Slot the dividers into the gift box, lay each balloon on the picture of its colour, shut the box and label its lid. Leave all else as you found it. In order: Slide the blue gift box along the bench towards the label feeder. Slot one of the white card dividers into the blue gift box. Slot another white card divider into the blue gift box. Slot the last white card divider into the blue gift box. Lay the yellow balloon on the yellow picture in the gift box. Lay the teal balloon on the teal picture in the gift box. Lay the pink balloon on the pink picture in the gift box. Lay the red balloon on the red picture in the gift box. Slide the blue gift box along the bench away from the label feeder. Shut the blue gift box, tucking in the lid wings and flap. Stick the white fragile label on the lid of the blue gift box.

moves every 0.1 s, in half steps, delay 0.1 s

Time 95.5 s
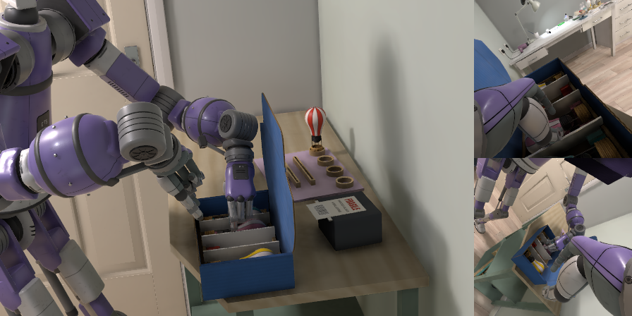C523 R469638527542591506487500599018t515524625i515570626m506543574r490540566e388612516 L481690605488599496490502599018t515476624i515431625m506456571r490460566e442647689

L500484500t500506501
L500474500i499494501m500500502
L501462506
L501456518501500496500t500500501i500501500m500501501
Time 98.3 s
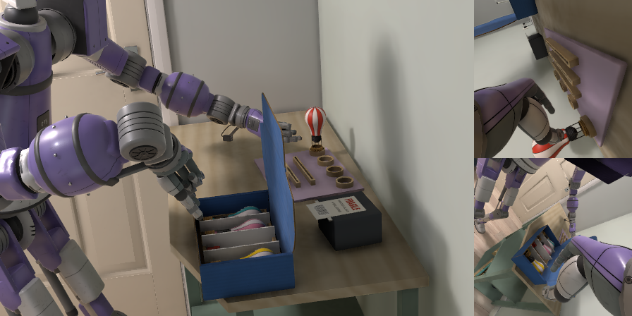C523 R469638527542591506487500599018t515524625i515570626m506543574r490540566e388612516 L525686724594528521479500598020t515478625i515429625m507457574r490460566e412633740

L512506510
L507504503500500500500
hold
hold
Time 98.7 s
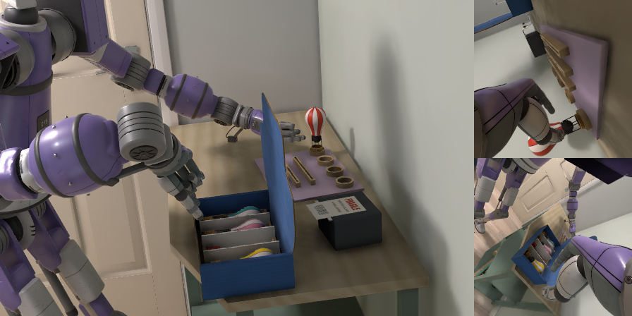C523 R469638527542591506487500599018t515524625i515570626m506543574r490540566e388612516 L528687726594526520479500598020t515478625i515429625m507457574r490460566e415634738

hold
L506502501t500503500i500496501
L515504503
L529508505
L540510507
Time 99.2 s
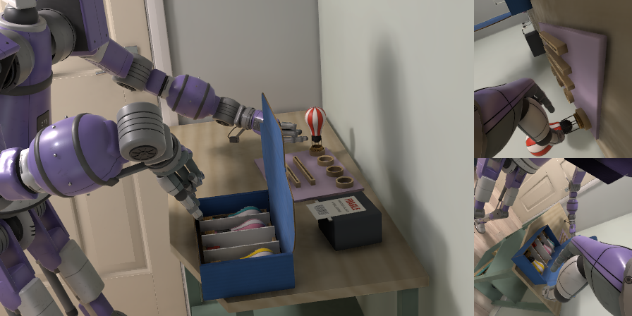C523 R469638527542591506487500599018t515524625i515570626m506543574r490540566e388612516 L531688727594526520479500598024t515480625i515426626m507457574r490460566e418635736

L544512508
L538510508
L527506505
L517504503
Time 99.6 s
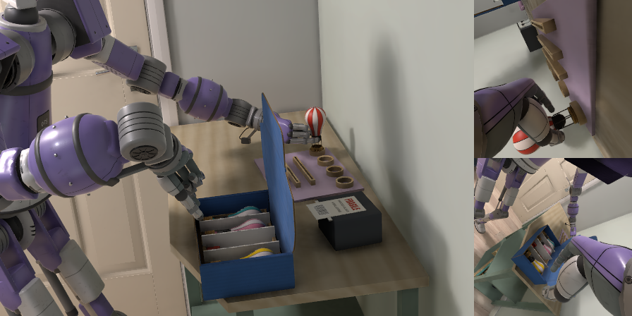C523 R469638527542591506487500599018t515524625i515570626m506543574r490540566e388612516 L538690728594526520479500598025t515481625i515426626m507457574r490460566e427636730

hold
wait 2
L500500500
Lt500495500i500505500
Lt500493500i500507500
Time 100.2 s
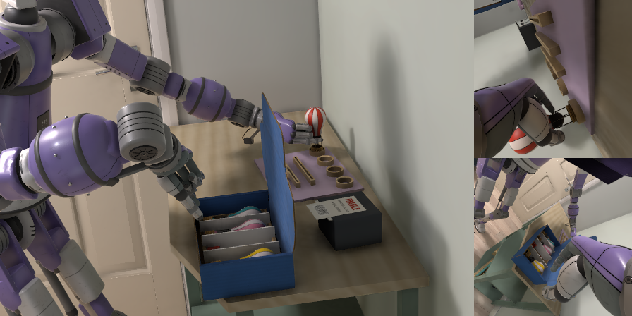C523 R469638527542591506487500599018t515524625i515570626m506543574r490540566e388612516 L539691728594526520479500598024t515480625i515426626m507457574r490460566e430636728

Lt500493500i500507500
Lt500494500i500507500
Lt500494500i500507500
Lt500494499i501508499
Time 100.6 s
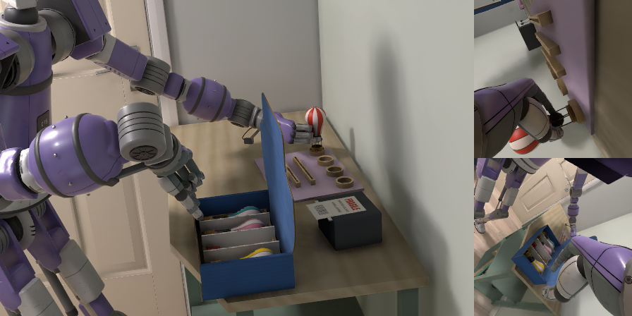C523 R469638527542591506487500599018t515524625i515570626m506543574r490540566e388612516 L539691728594526521479500598013t515473625i515433626m507457574r490460566e430636728

Li501507498
Lt501489496i502512496m500500497r500500497
Lt502484495i503515495
Lm500500497r500500497
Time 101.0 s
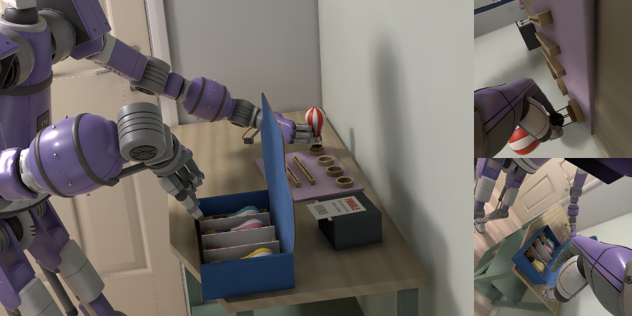C523 R469638527542591506487500599018t515524625i515570626m506543574r490540566e388612516 L539691728594526521479500598011t515472625i515436626m507457574r490460565e430636728

Lm500500497r500500497
L500500500m500500497
Lm500500497r500500497
hold
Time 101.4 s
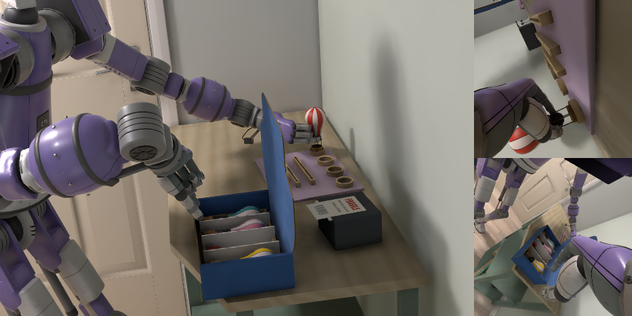C523 R469638527542591506487500599018t515524625i515570626m506543574r490540566e388612516 L539690728594526520479500598010t515472624i516436626m507457569r490460561e430636728

L500496500m500500497r500499497
L500490500
L500476500m500500497r500499498
L500466498
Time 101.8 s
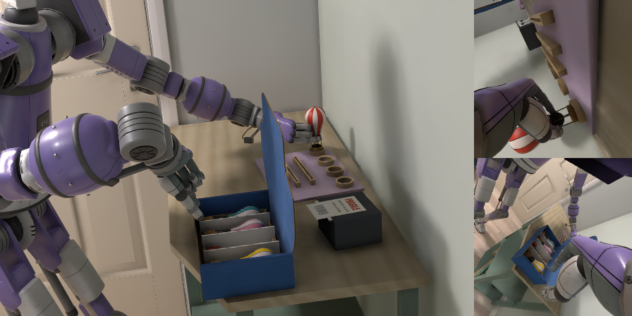C523 R469638527542591506487500599018t515524625i515570626m506543574r490540566e388612516 L539690728594526521479500598010t515472624i516436626m507456566r490459558e429636729

L496458487499498504500
L489460470495496509500t501485496m500499498r500499499
L478468443493492516500
L468480422491488520500
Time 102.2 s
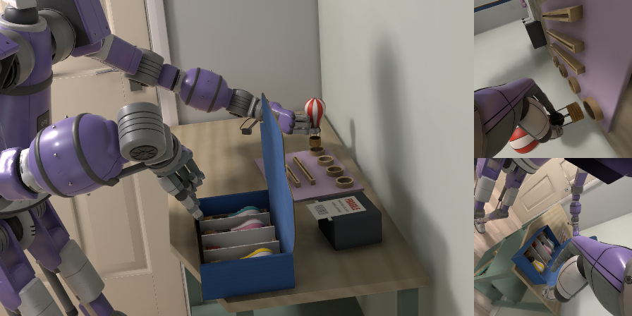C523 R469638527542591506487500599018t515524625i515570626m506543574r490540566e388612516 L538681724593531522476501597011t515472624i516436626m507456563r490458556e422630738

L455490406490486526500
L448496402491486528500
L440496401491486530500
L432498404491486530500e488504502
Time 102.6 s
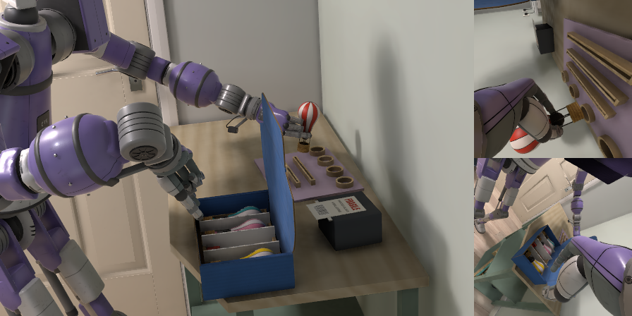C523 R469638527542591506487500599018t515524625i515570626m506543574r490540566e388612516 L529680708584546528468501595011t515472624i516436626m507455563r490458556e418627741

L430496413493486530500e491508497
L424496414491488532500
L425494420491490532500
L423496422491490532500
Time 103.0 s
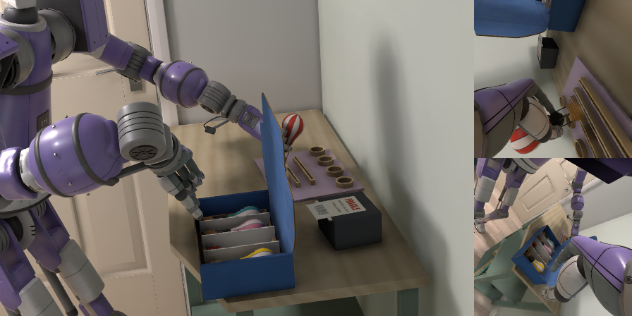C523 R469638527542591506487500599018t515524625i515570626m506543574r490540566e388612516 L514680689569565533458499591011t515472624i516436626m507455563r490458556e417628741

L422492425491492532500
L420490425491496532500
L420486425489498532500
L421486423489500532500t502485496i501514495r500499500
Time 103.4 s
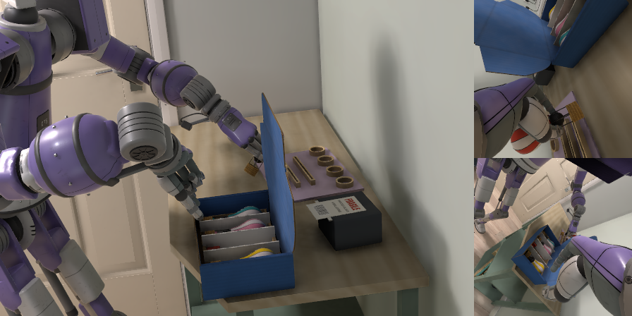C523 R469638527542591506487500599018t515524625i515570626m506543574r490540566e388612516 L497679673550581532454494589011t515472624i516436626m507455563r490458556e418631739

L426482418488504533500
L436480416488508533500
L451478409486510533500
L465478405485512531500
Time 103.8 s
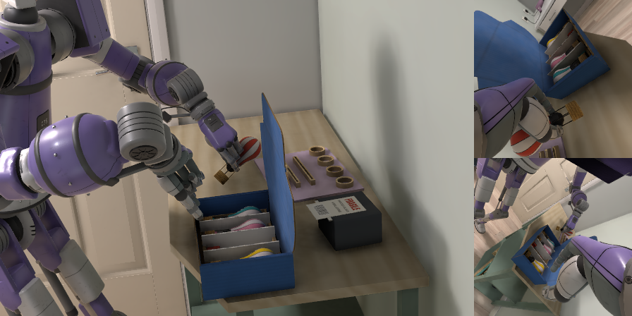C523 R469638527542591506487500599018t515524625i515570626m506543574r490540566e388612516 L480676656531592524458491590011t516472624i515436625m507455562r490457556e422636732

L482480398484514527500
L495482393484516525500
L509488391484516523500
L517492389485516521500
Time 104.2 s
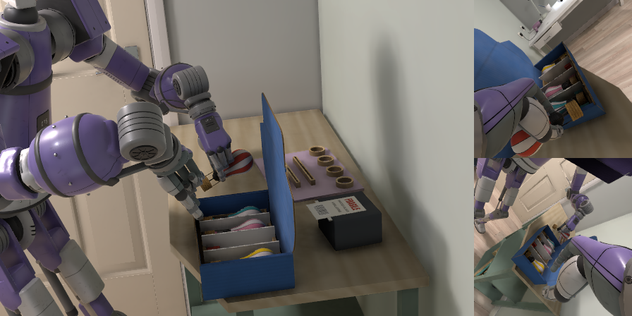C523 R469638527542591506487500599018t515524625i515570626m506543574r490540566e388612516 L475672635513599511469493595011t516472624i515436625m507455562r490457556e432643717

L521498391487516519500
L523500388489514516500
L527502388491514516500
L528504394490512514500
